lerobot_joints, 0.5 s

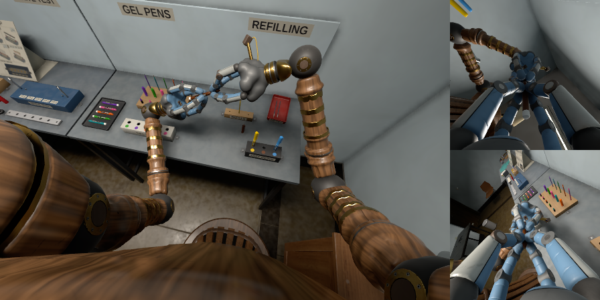R joints 16 33 -39 118 73 -90 148, 562 148 321, -5 87 -49, 9 -48 -87, 6, tips 0 -13 178, 12 0 179, 0 12 179, -13 0 179. L joints 21 8 3 97 125 -101 -148, 560 204 292, 3 -86 50, 99 -4 -11, 6, tips 0 13 178, 13 -1 178, 0 -13 179, -13 0 178. Torso joints 365. Camera 100 15 771, 47 10 -88, 22 -98 0
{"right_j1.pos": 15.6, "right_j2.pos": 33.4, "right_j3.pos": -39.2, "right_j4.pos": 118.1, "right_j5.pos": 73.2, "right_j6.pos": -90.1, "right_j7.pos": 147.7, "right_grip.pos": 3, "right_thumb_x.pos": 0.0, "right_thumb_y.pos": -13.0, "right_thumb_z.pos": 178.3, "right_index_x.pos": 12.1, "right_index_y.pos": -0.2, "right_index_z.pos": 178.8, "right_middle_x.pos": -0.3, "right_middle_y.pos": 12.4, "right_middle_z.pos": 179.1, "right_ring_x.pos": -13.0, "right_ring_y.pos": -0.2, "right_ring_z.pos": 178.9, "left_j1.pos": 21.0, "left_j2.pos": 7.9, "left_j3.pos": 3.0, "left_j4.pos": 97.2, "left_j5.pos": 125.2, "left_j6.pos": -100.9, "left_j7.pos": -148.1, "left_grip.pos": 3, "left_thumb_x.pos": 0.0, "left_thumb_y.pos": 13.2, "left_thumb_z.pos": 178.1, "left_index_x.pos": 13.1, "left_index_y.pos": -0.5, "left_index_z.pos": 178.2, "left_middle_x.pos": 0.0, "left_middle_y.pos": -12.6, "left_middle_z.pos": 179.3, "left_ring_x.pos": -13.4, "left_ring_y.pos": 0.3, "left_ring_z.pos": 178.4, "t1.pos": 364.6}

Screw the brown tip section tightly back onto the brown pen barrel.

{"right_j1.pos": 15.7, "right_j2.pos": 33.6, "right_j3.pos": -39.5, "right_j4.pos": 117.9, "right_j5.pos": 73.3, "right_j6.pos": -89.9, "right_j7.pos": 154.4, "right_grip.pos": 7, "right_thumb_x.pos": 0.0, "right_thumb_y.pos": -17.3, "right_thumb_z.pos": 178.5, "right_index_x.pos": 15.1, "right_index_y.pos": -0.4, "right_index_z.pos": 179.3, "right_middle_x.pos": -0.3, "right_middle_y.pos": 16.6, "right_middle_z.pos": 179.4, "right_ring_x.pos": -17.2, "right_ring_y.pos": -0.2, "right_ring_z.pos": 179.1, "left_j1.pos": 20.7, "left_j2.pos": 8.1, "left_j3.pos": 3.3, "left_j4.pos": 96.9, "left_j5.pos": 125.1, "left_j6.pos": -101.3, "left_j7.pos": -154.7, "left_grip.pos": 0, "left_thumb_x.pos": -1.0, "left_thumb_y.pos": 5.5, "left_thumb_z.pos": 173.7, "left_index_x.pos": 2.2, "left_index_y.pos": 0.8, "left_index_z.pos": 172.5, "left_middle_x.pos": -1.0, "left_middle_y.pos": -2.4, "left_middle_z.pos": 173.6, "left_ring_x.pos": -1.6, "left_ring_y.pos": 0.4, "left_ring_z.pos": 171.6, "t1.pos": 365.4}
